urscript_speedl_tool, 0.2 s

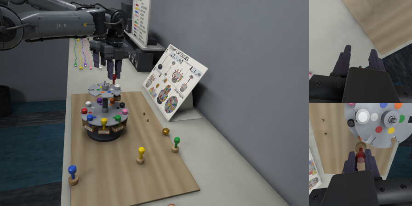R -126 314 775, 0 100 0, -84 0 -54, 21. L -241 366 1038, 0 100 0, -48 0 -88, 40. Base. Camera 537, 5 48 88, 99 -11 0

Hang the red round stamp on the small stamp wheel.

speedl(in_tool([0.049, 0.046, 0.003, 0.00, 0.00, 0.00]), a=5) # right
rq_move(255) # right
speedl(in_tool([0.000, 0.000, 0.000, 0.00, 0.00, 0.00]), a=5) # left
rq_move(147) # left
set_base([0.000, 0.000, 0.00])
